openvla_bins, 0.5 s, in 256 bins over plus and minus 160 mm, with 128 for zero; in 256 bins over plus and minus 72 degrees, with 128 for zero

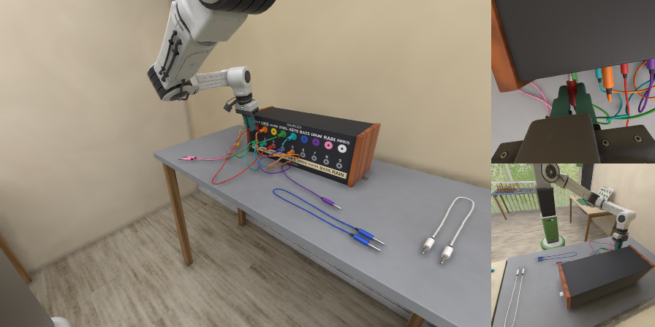R 23 -163 1008, 21 78 59, 72 29 -64, 13. Base. Camera 1289, -3 -89 -45

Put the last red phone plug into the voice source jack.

143 121 141 128 128 128 0 128 128 128
